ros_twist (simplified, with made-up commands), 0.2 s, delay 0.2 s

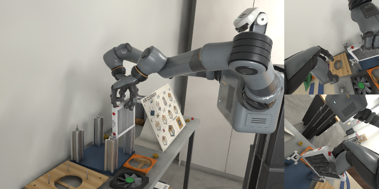R 553 -52 299, 15 21 -97, -90 43 -5, 12, tips 16 31 123, 25 60 125, 6 58 125, -14 59 120. L 559 119 354, 0 -1 -100, -98 20 0, 31, tips 17 -13 124, 26 -79 125, 6 -43 74, -13 -40 67. Base. Camera 502 1084 697, -1 -96 -29, -100 0 6

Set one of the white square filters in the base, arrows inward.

right_twist: {linear: {x: 0.023, y: -0.008, z: -0.014}, angular: {x: 0.05, y: -0.04, z: 0.24}}
right_gripper: {position: 0.000}
right_thumb: {thumb_x: 0.000, thumb_y: 0.000, thumb_z: 0.000}
right_index: {index_x: 0.000, index_y: 0.000, index_z: 0.000}
right_middle: {middle_x: 0.000, middle_y: 0.000, middle_z: 0.000}
right_ring: {ring_x: 0.000, ring_y: 0.000, ring_z: 0.000}
left_twist: {linear: {x: 0.000, y: 0.000, z: 0.000}, angular: {x: 0.00, y: 0.00, z: 0.00}}
left_gripper: {position: 0.031}
left_thumb: {thumb_x: 0.000, thumb_y: 0.000, thumb_z: 0.000}
left_index: {index_x: 0.000, index_y: 0.000, index_z: 0.000}
left_middle: {middle_x: 0.000, middle_y: 0.000, middle_z: 0.000}
left_ring: {ring_x: 0.000, ring_y: 0.000, ring_z: 0.000}
cmd_vel: {linear: {x: 0.000, y: 0.000}, angular: {z: 0.00}}
